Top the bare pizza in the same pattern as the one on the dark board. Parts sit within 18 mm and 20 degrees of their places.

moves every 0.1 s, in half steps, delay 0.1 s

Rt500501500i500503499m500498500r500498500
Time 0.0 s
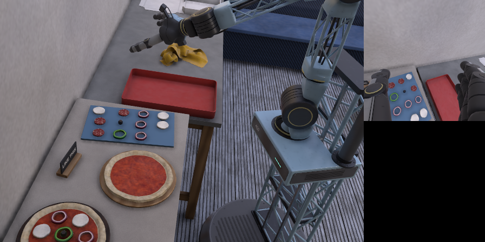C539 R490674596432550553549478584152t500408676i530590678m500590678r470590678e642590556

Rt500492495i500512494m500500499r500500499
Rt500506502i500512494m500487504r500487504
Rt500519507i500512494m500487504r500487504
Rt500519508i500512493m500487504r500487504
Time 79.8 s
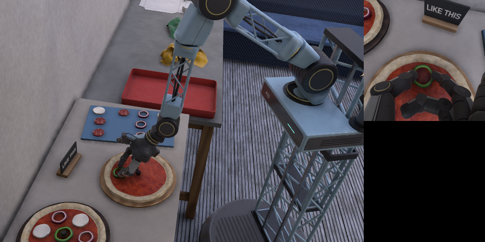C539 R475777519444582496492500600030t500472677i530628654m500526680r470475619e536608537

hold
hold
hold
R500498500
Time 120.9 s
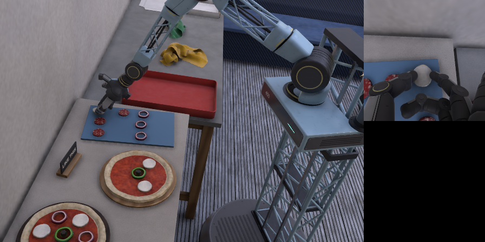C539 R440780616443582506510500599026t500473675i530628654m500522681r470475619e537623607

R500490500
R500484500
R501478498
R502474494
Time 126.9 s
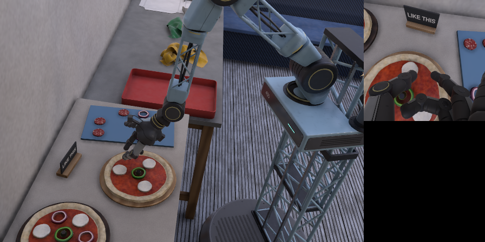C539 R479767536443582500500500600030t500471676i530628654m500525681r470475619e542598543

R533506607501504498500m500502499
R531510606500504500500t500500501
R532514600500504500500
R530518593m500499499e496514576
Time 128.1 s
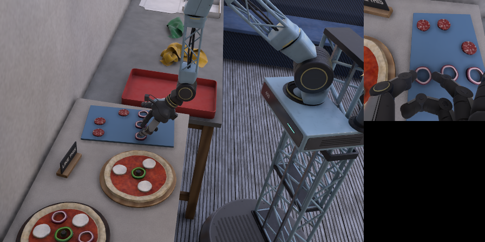C539 R492775577443582503504500600032t500471676i530628654m500526678r470475619e540602579

R495516502
R497522503
R499522502
R500518500
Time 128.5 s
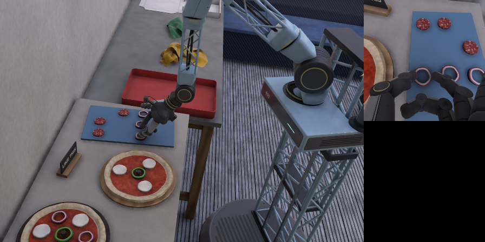C539 R491777578443582503504500600032t500471676i530628654m500526678r470475619e538605579

R500512500
hold
R500500500
hold
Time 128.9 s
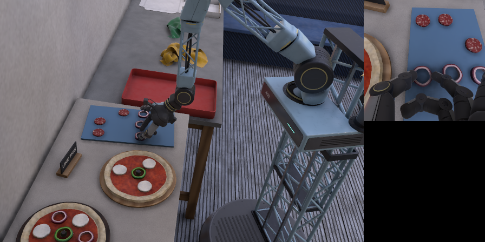C539 R491780578443582503504500600032t500471676i530628654m500526678r470475619e536608580

hold
Rm500497501
hold
Rm500496501
Rm500495500
Rm500494500
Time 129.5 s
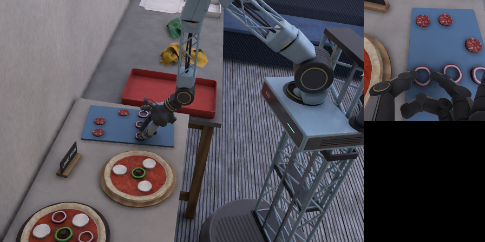C539 R491780578443582503504500600029t500471676i530628654m500523679r470475619e536608579

Rm500494499
Rm500494499
Rt500500499m500493498
Rm500494498
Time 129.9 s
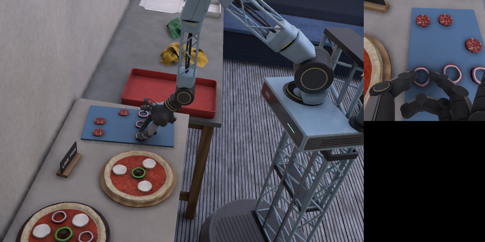C539 R491780578443582503504500600023t500471676i530628654m500518679r470475619e536608579

Rt500501498m500495498
Rm500496499
Rm500496499
Rt500502500m500496499
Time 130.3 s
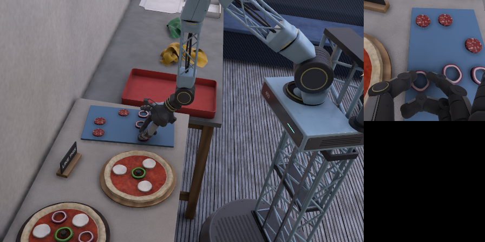C539 R491780578443582503504500600019t500471675i530628654m500514678r470475619e536608579

Rt500502501m500496498
Rt500500501
Rm500498499
R500498500
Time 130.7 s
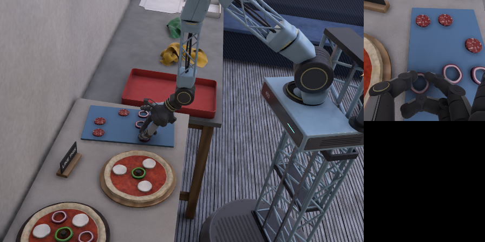C539 R491780578443582503504500600014t500472675i530628654m500509676r470475619e536608579

R500496500
R500494500
R500490500
R500486500
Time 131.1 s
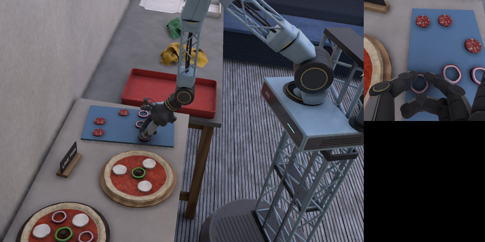C539 R491779578443582503504500600013t500472676i530628654m500508676r470475619e537606579

R501478498
R500472494
R500472489
R500478485
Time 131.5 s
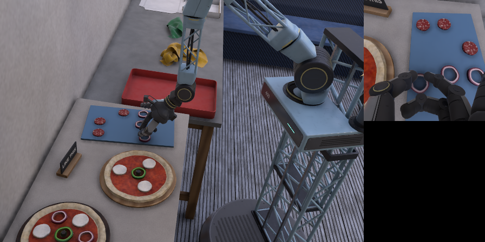C539 R491775577443582503504500600013t500472676i530628654m500508676r470475619e539603579

R498488488
hold
hold
R499500502
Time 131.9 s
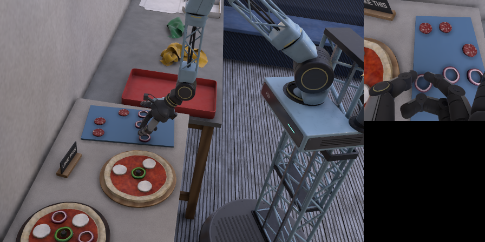C539 R491772575443582503504500600013t500472676i530628654m500508676r470475619e541600577

hold
hold
Rm500504500
hold
Rm500505501
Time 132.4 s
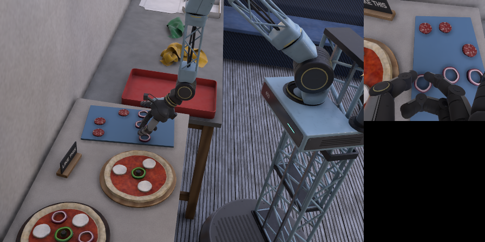C539 R491772575443582503504500600014t500472676i530628654m500509676r470475619e541600577

Rm500506501
Rm500506501
Rm500505501
Rm500506501
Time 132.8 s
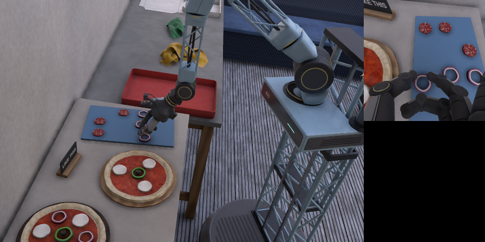C539 R491772575443582503504500600020t500472676i530628654m500516677r470475619e541600577

Rm500506501
Rm500506501
Rm500506501
hold
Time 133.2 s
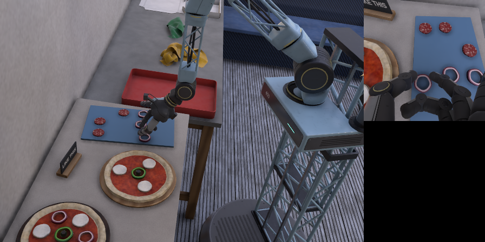C539 R491772575443582503504500600027t500472676i530628654m500522678r470475619e541600577

hold
R504504506
R506508511498500499500
R507510514
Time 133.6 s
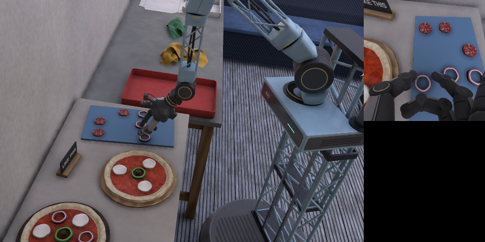C539 R491772576443582503504500600030t500472676i530628654m500526678r470475619e541600577

R504510510
hold
R500502500
hold
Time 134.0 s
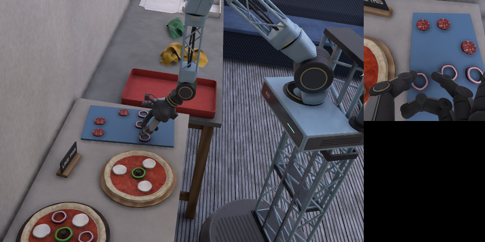C539 R492774578443582502504500600031t500472676i530628654m500526678r470475619e540602580

hold
R510498496
R521498491500498500500e501496487
R524498490e499498487
R519502491e497500492
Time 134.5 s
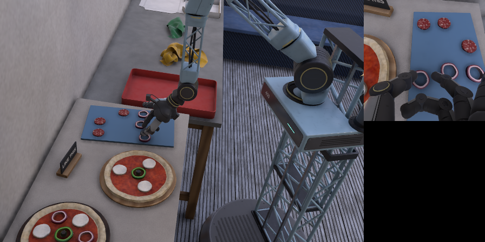C539 R494774577443582502504500600031t500472676i530628654m500526678r470475619e540602579

R510502496e497500497
Re498500499
hold
hold
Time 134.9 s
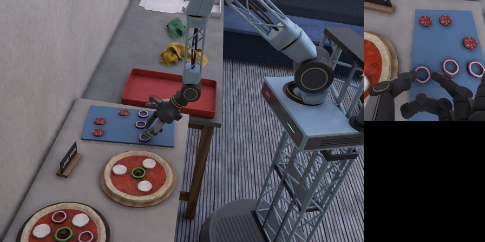C539 R496774576443582502504500600031t500472676i530628654m500526678r470475619e540602578

R496508498
R494516498502498501500
R494522498
R496524498
R498518499
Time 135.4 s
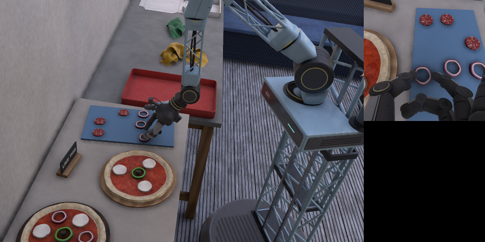C539 R496777576443582502503500600031t500472676i530628654m500526678r470475619e538605578

R500512500
hold
hold
hold
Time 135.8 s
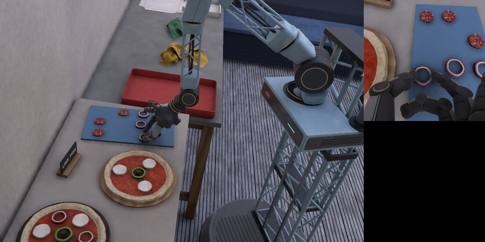C539 R495780575443582502503500600031t500472676i530628654m500526678r470475619e536608578

Rm500497501
hold
Rm500496501
Rm500495500
Rm500494499
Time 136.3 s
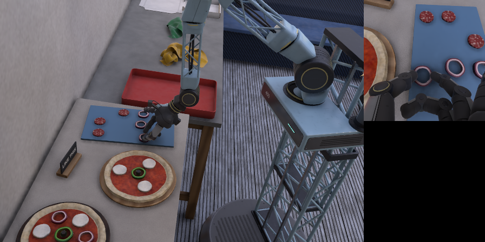C539 R495780576443582502503500600028t500472676i530628654m500523679r470475619e536608578

Rm500494499
Rt500499501m500494499
hold
Rt500501500
